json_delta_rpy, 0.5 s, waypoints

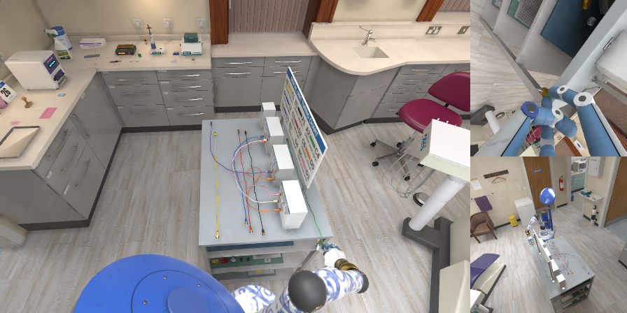R 487 -88 908, 55 44 -71, 55 45 70, 16, tips 0 28 103, 10 2 146, -10 2 146. Base. Camera -52 70 1968, 56 34 -75, 54 -84 2

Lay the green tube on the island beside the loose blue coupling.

{"arm": {"position": {"x": 0.6, "y": -0.8, "z": -0.3}, "rotation": {"roll": 0.0, "pitch": 0.1, "yaw": 0.0}, "grip": 0.21, "thumb": {"thumb_x": 0.0, "thumb_y": 0.1, "thumb_z": -1.1}, "index": {"index_x": 10.0, "index_y": 6.0, "index_z": -1.0}, "middle": {"middle_x": -10.0, "middle_y": 6.0, "middle_z": -1.0}}}
